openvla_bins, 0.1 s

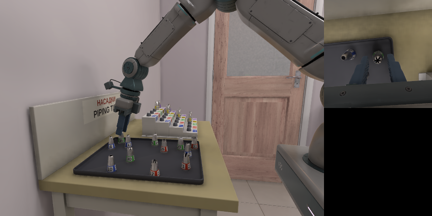R -147 80 652, -25 95 19, 18 -15 97, 33. Camera 233, -1 -99 -16

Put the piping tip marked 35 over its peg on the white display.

128 133 129 128 128 128 77
